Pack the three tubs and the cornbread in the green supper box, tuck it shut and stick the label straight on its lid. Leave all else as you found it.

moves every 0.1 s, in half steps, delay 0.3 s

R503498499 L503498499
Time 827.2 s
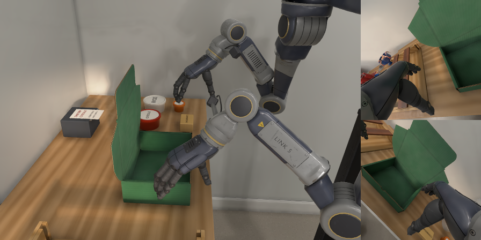C529 R514598465500600500402500479096t515488623i521606624m504606625r487607622l472604602e586606485 L504616381500600500598500521096t515512623i521394624m504394625r487393622l472396602e586610355

hold
Re492502514 Le495506501
Re483504527 L501498498e488514504
R501496498e477506538 Le482520506
Re472506542 Le478522505
Re469506544 Le475526506
R504498498e467508543 Le473528509
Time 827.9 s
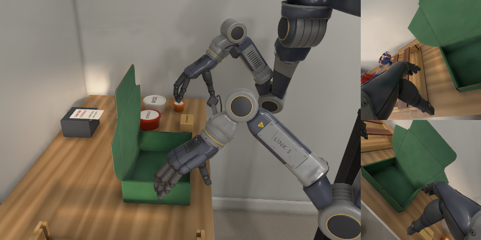C529 R514598465500600500402500479096t515488623i521606624m504606625r487607622l472604602e584607487 L505616381500600500598500521096t515512623i521394624m504394625r487393622l472396602e585611355

Re463506541 Le470528510
Re464504536 Le471526508
Re468504530 Le474522508
Re474504524 Le479520508
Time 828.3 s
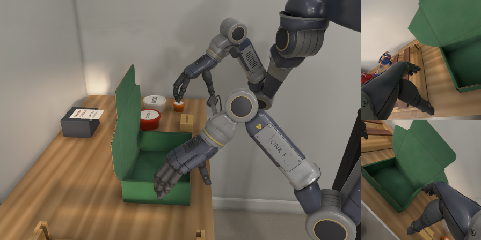C529 R514597465500600500402500479096t515488623i521606624m504606625r487607622l472604602e577608496 L504616381500600500598500521096t515512623i521394624m504394625r487393622l472396602e580617357

R503500499e480502518 Le482516506
Re486502512 L504500498e486512503
hold
hold
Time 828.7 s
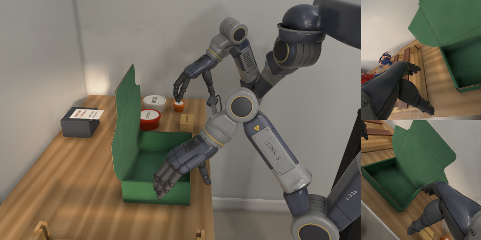C529 R514597465500600500402500479096t515488623i521606624m504606625r487607622l472604602e570609503 L504616381500600500598500521096t515512623i521394624m504394625r487393622l472396602e574622359

hold
hold
B499499498
B496491488
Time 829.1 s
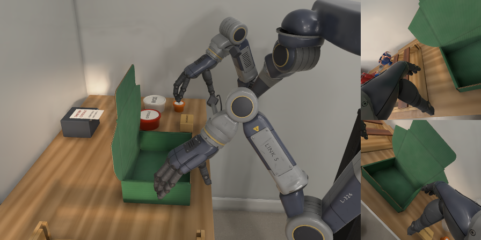C529 R514597465500600500402500479096t515488623i521606624m504606625r487607622l472604602e568609505 L504616381500600500598500521096t515512623i521394624m504394625r487393622l472396602e573624359

B490478472
B484466455
B480459444
B479457441
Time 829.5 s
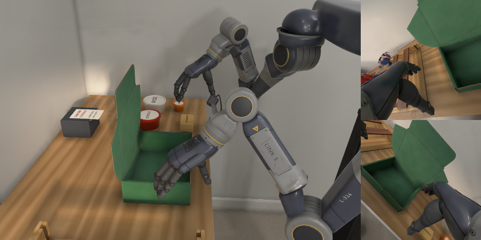C529 R515597467500600500402500480096t515488623i521606624m504606625r487607622l472604602e570609507 L504616383500600500598500520096t515512623i521394624m504394625r487393622l472396602e573624361

B481460447
B485469458
B491482475
L497502489
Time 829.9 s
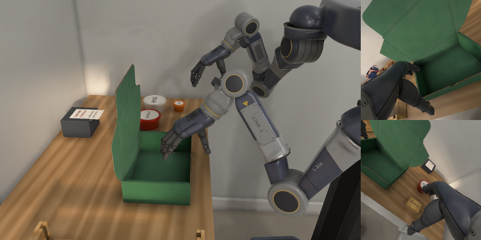C529 R532598502500600500400500496096t515488623i521606624m504606625r487607622l472604602e592609531 L507616420500600500600500504096t515512623i521394624m504394625r487393622l472396602e571624387

hold
hold
R502500501
hold
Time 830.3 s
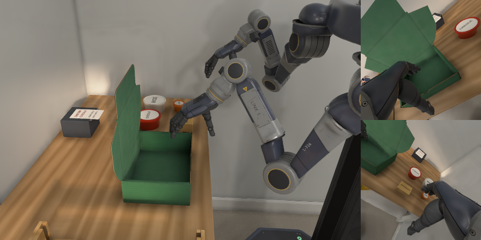C529 R543598518500600499400500505096t515488623i521606624m504606625r487607622l472604602e604609543 L512616439500600499600500495096t515512623i521394624m504394625r487393622l472396602e572624400

hold
hold
hold
hold
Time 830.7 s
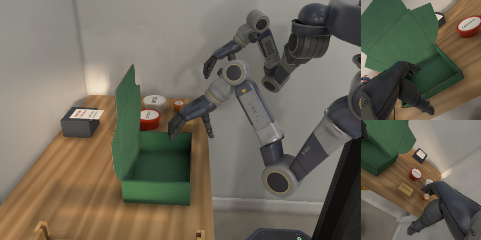C529 R542598516500600500400500504096t515488623i521606624m504606625r487607622l472604602e604609542 L511616437500600500600500495096t515512623i521394624m504394625r487393622l472396602e572624400

hold
hold
Ri501500500r500495501
Rm501500500r500472499l501485506
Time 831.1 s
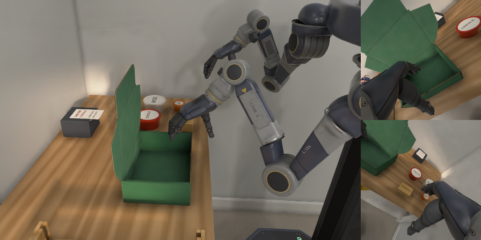C529 R542598517500600500400500505096t515488623i521606624m504606625r487607622l472604602e604609542 L511616438500600500600500495096t515512623i521394624m504394625r487393622l472396602e572624400

Ri502500500m502500500r501440477l505454502
Rr502443452l507438477
Rr505470449l506455454
Rr502493473l504484459
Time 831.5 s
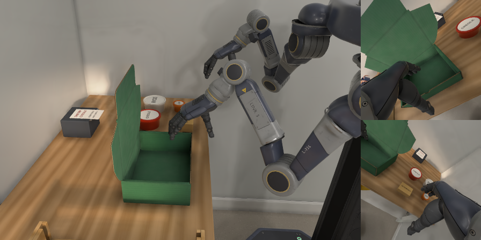C529 R542598517500600500400500505096t515488623i522605624m504606625r488603622l472604603e604609542 L511616438500600500600500495096t515512623i521394624m504394625r487393622l472396602e572624400

Rr500500493
Rr500500496l501500495
R498502496500494500500l501501498 L503496488502502501500
R489510495500482500500r500500498e516500500 L503492460505508499500
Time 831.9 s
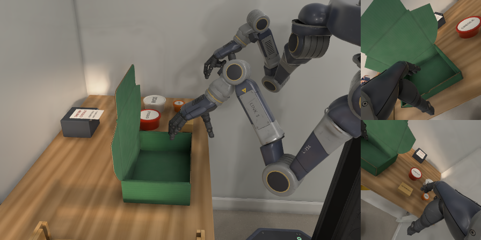C529 R542598517500600500400500505096t515488623i523606624m506606625r490540570l478538566e604609542 L511616438500600500600500495096t515512623i521394624m504394625r487393622l472396602e572624400

R478520494500468500500r500500499e529494506 L502490436509514496500
R472526492502458501500e530490509 L503488422511516497500
R467530492501452503500e514496504 L504486416511516497500
R465532493499450502500e497504498 L503486415512518496500
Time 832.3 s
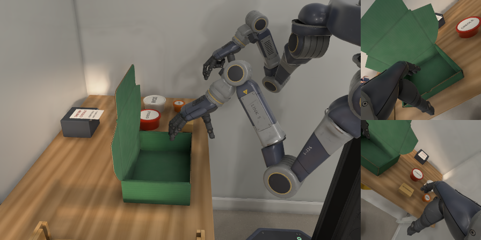C529 R541599517500600500400500498096t515488623i523606624m506606625r490540567l479539560e606609542 L511615434501600502600500493096t515512623i521394624m504394625r487393622l472396602e573624398

R465532493500452500500e485502498 L502486417512518496500
R466532491500452500500e478498501 L502486417509516496500
R469530490499452502500e475496503 L502488419509516496500
R474526493499460502500 L501490433509514496500e479496450
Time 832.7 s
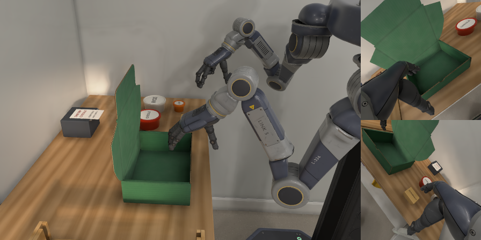C529 R533606515500600500407500464096t515488623i523606624m506606625r490540566l479539560e609608543 L512613417504599510598498479096t515512623i521394624m504394625r487393622l472396602e574626392

R478520494502466501500 L502490443508512498500e485494421
R478520494502466501500 L503490441508512498500e492492413
R472526492500460500500 L503490429509514496500e497486409
R467532492500454500500 L502488419510516495500e501480407
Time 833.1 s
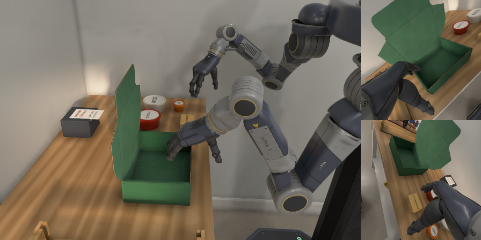C529 R526613514500600499425500434096t515488623i523606624m506606625r490540566l479539560e603607544 L512610401508598517595498468096t515512623i521394624m504394625r487393622l472396602e570625384

R466532494501450503500 L503486415512516496500e505476412
R466532494499450502500 L503486418512516496500e509474419
R467530492500450500500 L502488427511514497500e509474431
R467530492502454501500 L502490443508510498500e508478449
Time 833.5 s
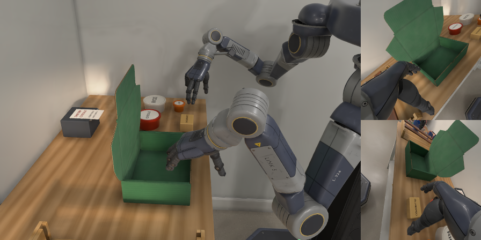C529 R519619513501600500449500414096t515488623i523606624m506606625r490540566l479539560e596604545 L513608386513597522590498457096t515512623i521394624m504394625r487393622l472396602e570622364

R474526493502462501500 L503494469505506499500e505488473
R482518496499472502500
R494506499499486502500
R499500502
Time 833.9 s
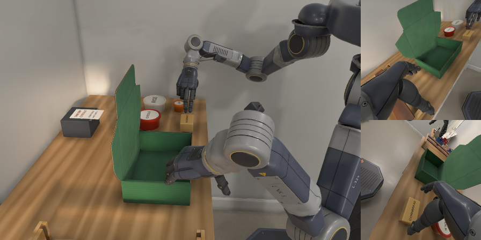C529 R511626511501600500484500401096t515488623i523606624m506606625r490540566l479539560e583599545 L514605370518594529585500448096t515512623i521394624m504394625r487393622l472396602e572617349

R502498501
hold
R503498499500500500500
R503500499
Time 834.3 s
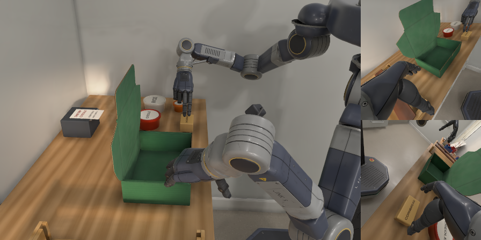C529 R509628510500600500497500400096t515488623i523606624m506606625r490540566l479539560e578597545 L514605369518594529585500447096t515512623i521394624m504394625r487393622l472396602e572616348

R503514499
R503536499
R504548500500502500500
R504550500
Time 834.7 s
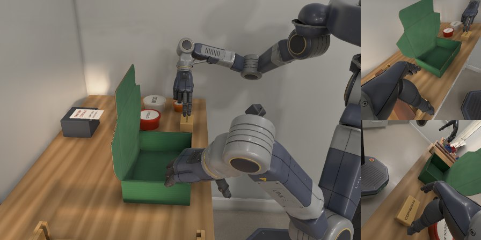C529 R509629510500600500497500400096t515488623i523606624m506606625r490540566l479539560e578597545 L514605369518594529585500447096t515512623i521394624m504394625r487393622l472396602e572616348

R504546498500502500500
R504542498
R503528499
hold
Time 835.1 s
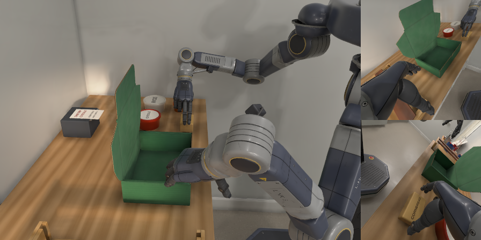C529 R509638510500600500496500400096t515488623i523606624m506606625r490540566l479539560e580602542 L514605369518594529585500447096t515512623i521394624m504394625r487393622l472396602e572616348

R503500499
hold
hold
hold
hold
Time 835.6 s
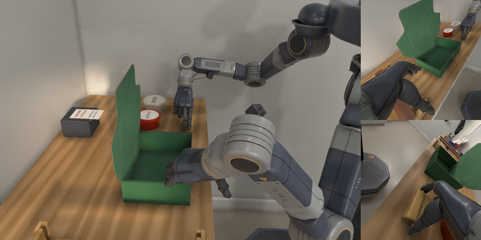C529 R509644510500600500496500400096t515488623i523606624m506606625r490540566l479539560e582604541 L514605369518594529585500447096t515512623i521394624m504394625r487393622l472396602e572616348

R503498499
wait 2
Rt500502501i500497501m500498500
Rt500505501i500492501m500495500
Rt500504501
Rt500507501i501495500m500495500
Rt500506500i501496500m500495500
Rt500505500i500495500m500495500
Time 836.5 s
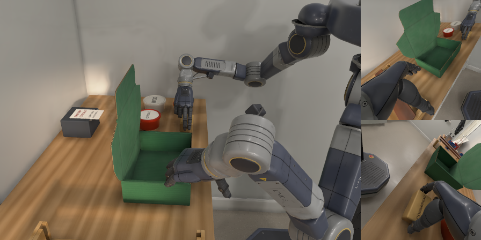C529 R510644510500600500496500400095t515491624i523599626m506603625r490540566l479539560e582604541 L514605369518594529585500447096t515512623i521394624m504394625r487393622l472396602e572616348

Rt500504500i500495500m500495500
Rt500499500i500501500m500495500
Rm501495500
Rt500502500i500499500m501500500
